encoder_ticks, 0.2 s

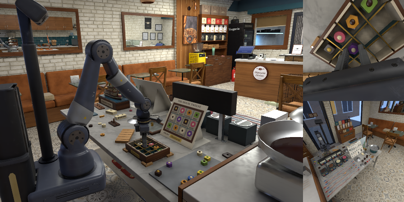R joints -9 29 109 0 43 27, 410 57 43, 0 0 -100, -31 -95 0, 27. Torso joints 445. Base. Camera 19 -913 561, 40 88 -26, 91 -42 -3
1943,2374,3284,2049,2533,2354,27,445,0,0,2048

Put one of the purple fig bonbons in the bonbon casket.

1943,2374,3284,2049,2533,2354,40,445,0,0,2048
